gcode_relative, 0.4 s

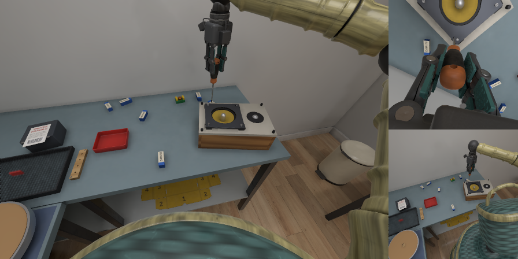R 737 -41 306, -1 0 -100, -53 85 0, 30. Base. Head 3 46. Camera 131 5 569, 69 4 -72, 6 -100 0

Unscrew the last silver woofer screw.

G91 G1 X1.5 Y-70.9 Z3.1 A-0.3 B-0.2 C-15.9 S21.2
